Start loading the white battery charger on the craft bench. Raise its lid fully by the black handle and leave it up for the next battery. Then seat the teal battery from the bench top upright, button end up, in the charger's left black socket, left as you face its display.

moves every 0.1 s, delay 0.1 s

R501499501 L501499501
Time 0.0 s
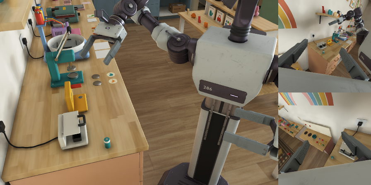C538 R461602427454550426417506556104e492588537 L558606353416507554554511583104e666637337

R501497501 L501497501
R501491501e499491499 L501491501e499492500
R501483501e499483499 L501483501e500483500
R502475501e499475499 L502475501e499476500
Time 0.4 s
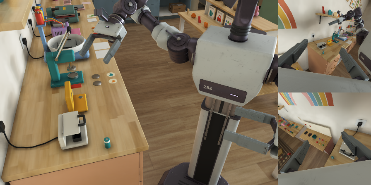C538 R461599427454550426417506556104e492585537 L558603352416507554554511583104e666634337

R502470501e500472499 L502470501e498473499
R502470501e500472499 L502470501e498473498
R501474501e500475499 L501474501e499475499
R501478501e499478499 L501479501e500478500
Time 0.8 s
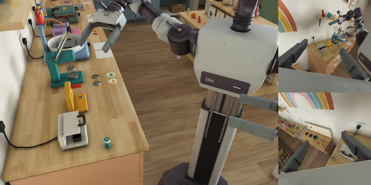C538 R461588428454550426417506556104e493574537 L558592353416507554554511583104e666624337

R501478501e498479499 L501479501e500479500
R501478501e498478499 L501478501e499478500
R501478501e498478499 L501478501e500478500
R501481501e498480500 L501481501e501479501
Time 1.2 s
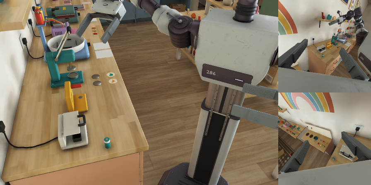C538 R461581427454550426417506556104e492568537 L558585353416507554554511583104e666618337

R501489501e498488499 L502490501e501487502
hold
L501500501
hold
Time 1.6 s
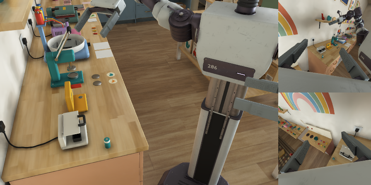C538 R461577428454550426417506556104e492563537 L558581353416507554554511583104e666613337

hold
hold
R497508498502499502500
R492519494504497505500
R484534488506495508500
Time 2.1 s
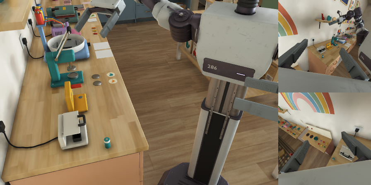C538 R460579427454550427417504555104e490564535 L558581353416507554554511583104e666612337

R479542485508494510500
R478550486510494511500
R480552489511495511500
R483555494512496511500
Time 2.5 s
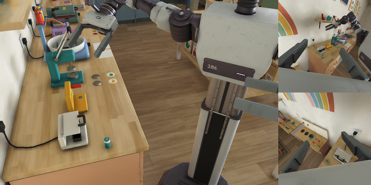C538 R453594422454552428413490549104e483571531 L558581352416507554554511583104e666612337

R485556497513497511460
R488558500514498511460
R489559503515498511460
R491559506516498511500
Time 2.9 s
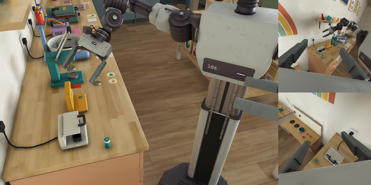C538 R446616420449557436414470541104e477575526 L558581353416507554554511583104e666612337

R492558509517498511500
R496558513517498510500
R498556516518498509460
R499553518518498509460
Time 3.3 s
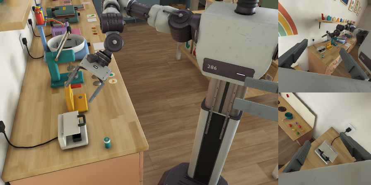C538 R443642423441563449419448528086e471581518 L558581352416507554554511583104e666612337

R500551519518497509462 L502499501
R501549521518497508500
R502547523518497508500
R503545524518497507500
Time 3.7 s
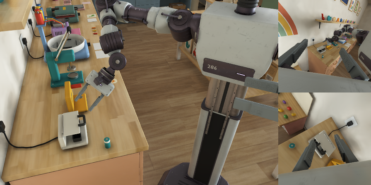C538 R442662430436567463425434510050e467588512 L558581352416507554554511583104e666612337

R503543525518497507500
R503538524517497506500
R503532522515497506500e497515492
R503524516511497504500e500509497
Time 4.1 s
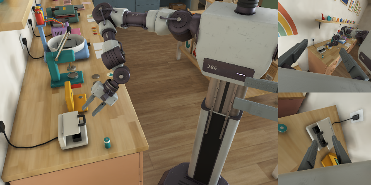C538 R443678439431569476431428491044e465595508 L558581353416507554554511583104e666612337

R501515511507498503500e501505499
R501507507504499501500e500504500
hold
hold
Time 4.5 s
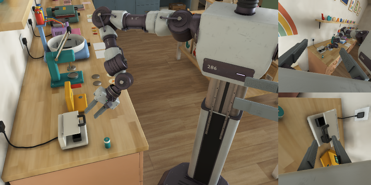C538 R443683442429568481434427482044e465596508 L558581353416507554554511583104e666612337

hold
hold
hold
R494507500499500500490
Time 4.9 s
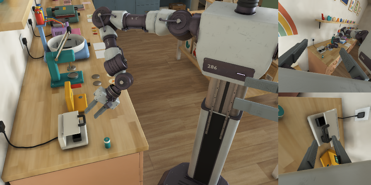C538 R444683442430568481434427482044e465596508 L558581352416507554554511583104e666612337

R487514498
R481519497499500501500
R480518496
R483514496
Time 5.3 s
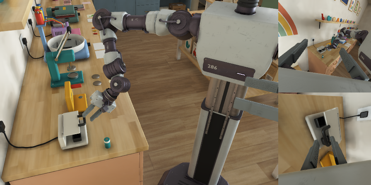C538 R437690441429568481434427483034e465599507 L558581353416507554554511583104e666612337

R489510497
R495505499
hold
hold
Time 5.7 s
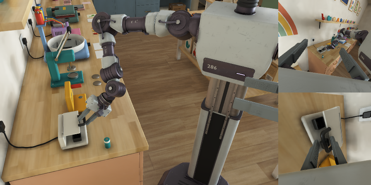C538 R434693440429568481434427483034e465601506 L558581352416507554554511583104e666612337

R502499501500500500477
hold
hold
hold
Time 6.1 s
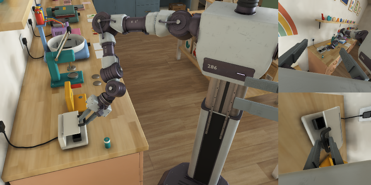C538 R434693440429568481434427483022e465601506 L558581353416507554554511583104e666612337

hold
hold
R502498501
R501490501
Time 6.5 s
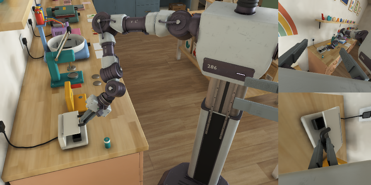C538 R434693440429568481434427483012e465601506 L558581353416507554554511583104e666612337

R499481500
R496472499
R491470499500501499500
R487470498
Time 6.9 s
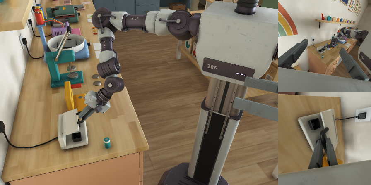C538 R433685440430568481434427482012e465597507 L558581353416507554554511583104e666612337

R483472497
R479475496
R476478495
R474482494501500499500
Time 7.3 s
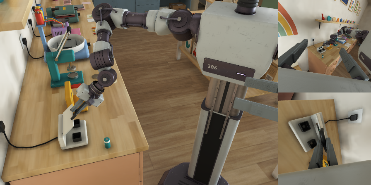C538 R426675438430569481433428483012e465593508 L558581352416507554554511583104e666612337

R473485494
R472489493
R471492493500500500500
R471496492
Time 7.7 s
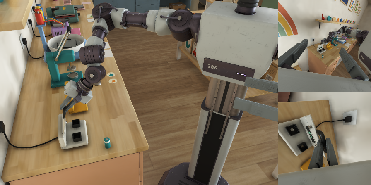C538 R413670435431570482432429482012e464592506 L558581352416507554554511583104e666612337

R472499493
R479501494
R486501496500500500500
R494500498
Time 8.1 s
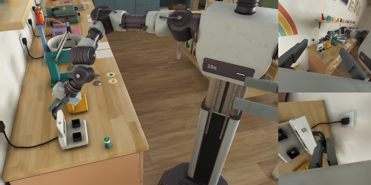C538 R404671433431570482432429482012e463594504 L558581352416507554554511583104e666612337

R498499500
hold
hold
hold
R501498501500500500510
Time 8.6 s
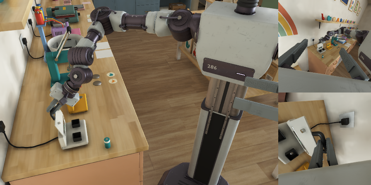C538 R403671432431571482432429482012e463595504 L558581353416507554554511583104e666612337

hold
hold
hold
R507496501
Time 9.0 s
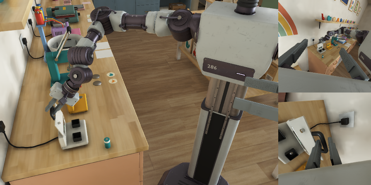C538 R403671433432571482432429482022e463595504 L558581353416507554554511583104e666612337

R515489503499500500500
R525486503496501498500
R535490500491502494500
R541497496487504491500
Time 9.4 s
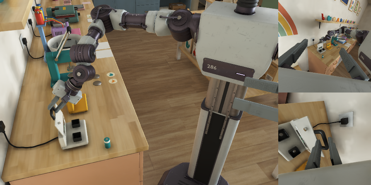C538 R408668433432571481431429484022e464592506 L558581352416507554554511583104e666612337

R543504493484505489500
R541509492483505489538
R539511492483505488500
R538513492483505488500
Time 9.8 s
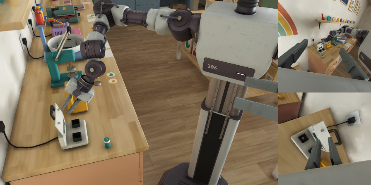C538 R425669430441574469421439504025e466588511 L558581353416507554554511583104e666612337

R537515491483505488500
R536517491483504489500
R535517491483504489500
R535518491483505489500
